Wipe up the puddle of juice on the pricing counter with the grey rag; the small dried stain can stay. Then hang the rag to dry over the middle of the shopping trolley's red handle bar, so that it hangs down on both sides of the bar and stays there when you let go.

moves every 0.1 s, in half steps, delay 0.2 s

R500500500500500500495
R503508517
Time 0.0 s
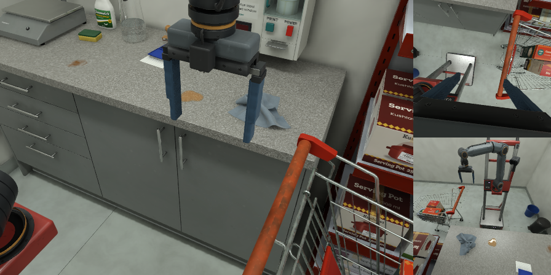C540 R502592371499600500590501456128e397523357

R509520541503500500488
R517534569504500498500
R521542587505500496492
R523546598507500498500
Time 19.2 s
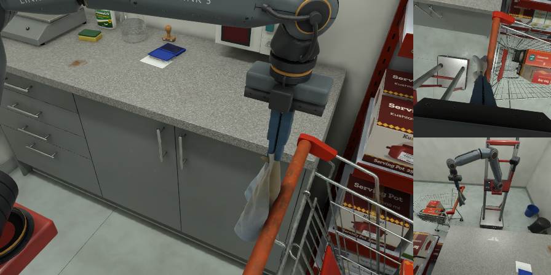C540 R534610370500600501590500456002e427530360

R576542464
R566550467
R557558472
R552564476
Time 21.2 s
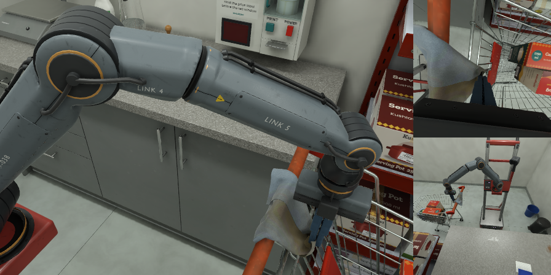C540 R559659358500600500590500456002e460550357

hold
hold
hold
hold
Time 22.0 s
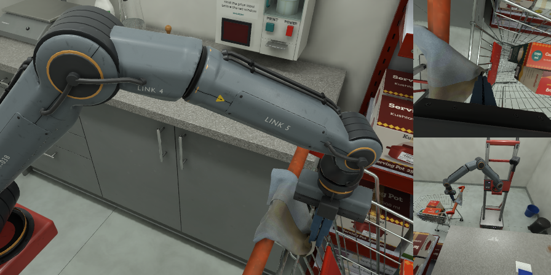C540 R559659358500600500590500456002e460550357

hold
hold
hold
hold
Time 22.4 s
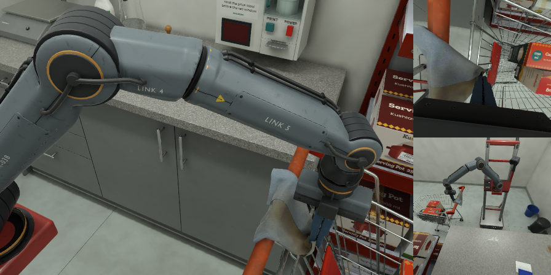C540 R559659358500600500590500456011e460550356

R504498498
R516490492
R528482486
R532476484
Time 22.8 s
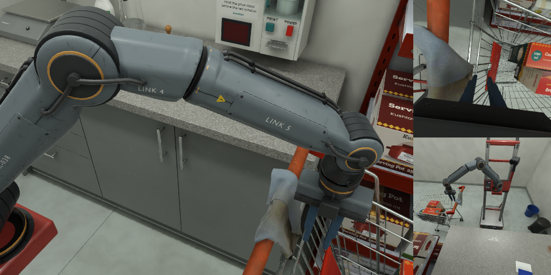C540 R560659358500600500590500456030e460550356

R528466486
R520450490
R512436494
R504420498
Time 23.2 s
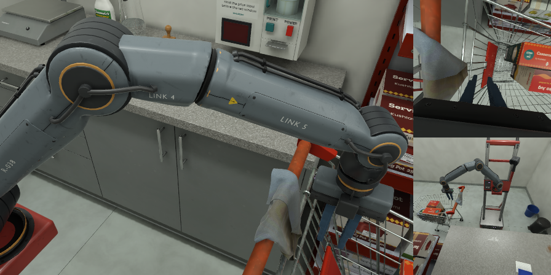C540 R566653355500600500590500456030e463553355

R500408500
R499402502
R500402500
R500404500
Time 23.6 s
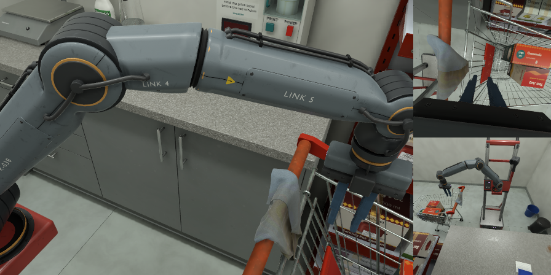C540 R567635354500600500590500456030e462552355

R498412499
R497430500
R500452500
R500478500
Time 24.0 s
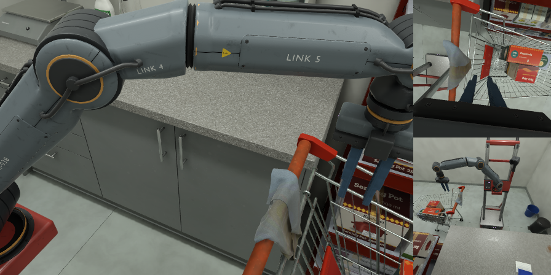C540 R567616354501600500590499456030e460551355

R500494500
hold
hold
hold
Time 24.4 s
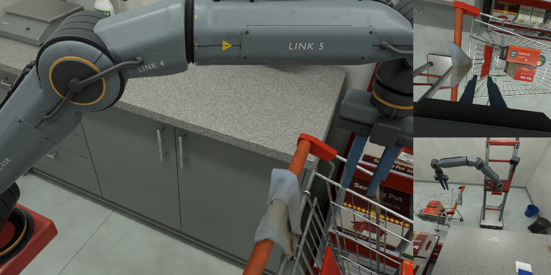C540 R567611354500600500590500456030e461551355

hold
hold
hold
hold
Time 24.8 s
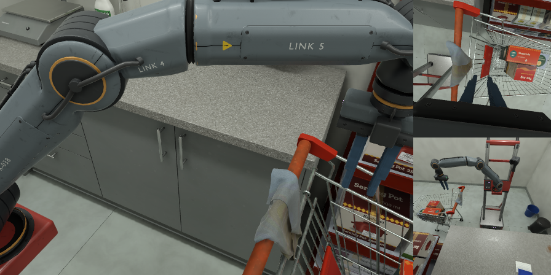C540 R567611354500600500590500456030e461551355

hold
hold
hold
hold
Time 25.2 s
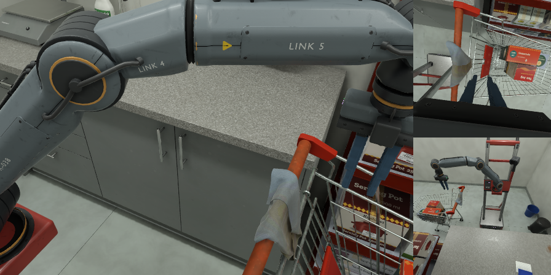C540 R567611354500600500590500456030e461551355

hold
hold
hold
hold
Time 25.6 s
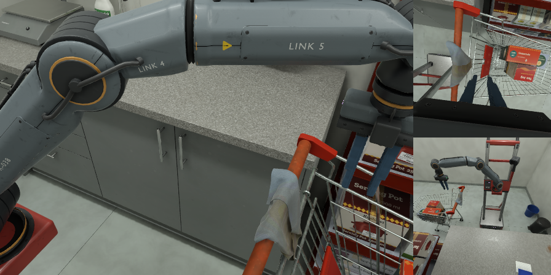C540 R567611354500600500590500456030e461551355

done
